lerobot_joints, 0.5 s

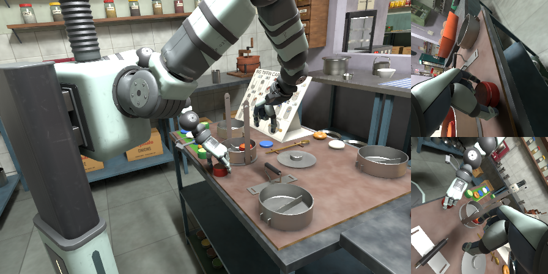R joints 164 43 -16 116 -5 -37 -96, 407 -307 977, 1 1 -100, 37 93 1, 38, tips 12 4 104, 13 73 105, 6 36 62, -8 34 55. L joints 101 -8 52 104 16 19 -81, 359 -157 813, 23 0 -97, 0 100 0, 45, tips 13 0 104, 13 -78 105, 5 -37 63, -8 -34 55. Torso joints 720. Base. Camera -303 -647 1268, 72 59 -37, 60 -79 -9
{"right_j1.pos": 163.8, "right_j2.pos": 42.8, "right_j3.pos": -16.0, "right_j4.pos": 116.1, "right_j5.pos": -4.7, "right_j6.pos": -37.5, "right_j7.pos": -96.4, "right_grip.pos": 47, "right_thumb_x.pos": 12.3, "right_thumb_y.pos": 4.5, "right_thumb_z.pos": 104.3, "right_index_x.pos": 12.9, "right_index_y.pos": 73.2, "right_index_z.pos": 105.2, "right_middle_x.pos": 5.6, "right_middle_y.pos": 36.2, "right_middle_z.pos": 62.3, "right_ring_x.pos": -8.4, "right_ring_y.pos": 34.0, "right_ring_z.pos": 55.0, "left_j1.pos": 101.3, "left_j2.pos": -7.7, "left_j3.pos": 52.1, "left_j4.pos": 103.5, "left_j5.pos": 16.2, "left_j6.pos": 19.4, "left_j7.pos": -81.3, "left_grip.pos": 56, "left_thumb_x.pos": 12.9, "left_thumb_y.pos": -0.1, "left_thumb_z.pos": 104.1, "left_index_x.pos": 13.1, "left_index_y.pos": -78.2, "left_index_z.pos": 105.1, "left_middle_x.pos": 5.4, "left_middle_y.pos": -36.8, "left_middle_z.pos": 62.8, "left_ring_x.pos": -8.4, "left_ring_y.pos": -34.0, "left_ring_z.pos": 55.4, "t1.pos": 720.2, "forward.pos": 0.0, "left.pos": 0.0, "turn_left.pos": 0.0}

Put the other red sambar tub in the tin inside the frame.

{"right_j1.pos": 163.8, "right_j2.pos": 42.8, "right_j3.pos": -16.0, "right_j4.pos": 116.1, "right_j5.pos": -4.7, "right_j6.pos": -37.5, "right_j7.pos": -96.4, "right_grip.pos": 47, "right_thumb_x.pos": 12.3, "right_thumb_y.pos": 4.6, "right_thumb_z.pos": 104.3, "right_index_x.pos": 13.0, "right_index_y.pos": 73.3, "right_index_z.pos": 105.2, "right_middle_x.pos": 5.6, "right_middle_y.pos": 36.2, "right_middle_z.pos": 62.4, "right_ring_x.pos": -8.4, "right_ring_y.pos": 34.0, "right_ring_z.pos": 54.6, "left_j1.pos": 101.3, "left_j2.pos": -7.7, "left_j3.pos": 52.1, "left_j4.pos": 103.6, "left_j5.pos": 16.2, "left_j6.pos": 19.4, "left_j7.pos": -81.3, "left_grip.pos": 23, "left_thumb_x.pos": 12.9, "left_thumb_y.pos": -9.3, "left_thumb_z.pos": 104.1, "left_index_x.pos": 13.1, "left_index_y.pos": -66.4, "left_index_z.pos": 105.1, "left_middle_x.pos": 5.4, "left_middle_y.pos": -36.0, "left_middle_z.pos": 62.3, "left_ring_x.pos": -8.5, "left_ring_y.pos": -33.6, "left_ring_z.pos": 56.1, "t1.pos": 720.2, "forward.pos": 0.0, "left.pos": 0.2, "turn_left.pos": 0.0}
